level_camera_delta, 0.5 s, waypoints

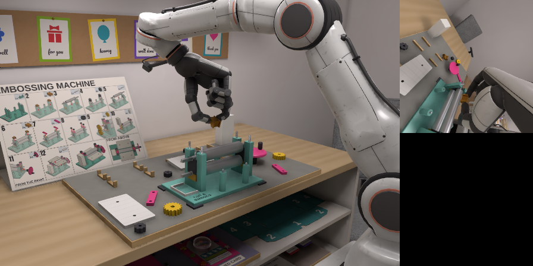R 45 234 946, 24 88 -40, 84 2 55, 8, tips 25 45 154, 25 85 157, 9 64 89, -14 61 79, -31 60 72. Base. Camera 415, 0 27 96, 100 -2 0

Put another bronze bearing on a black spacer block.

R584534522473489479492t501505498i501494497m500500500r499500500l501499501 B500500500
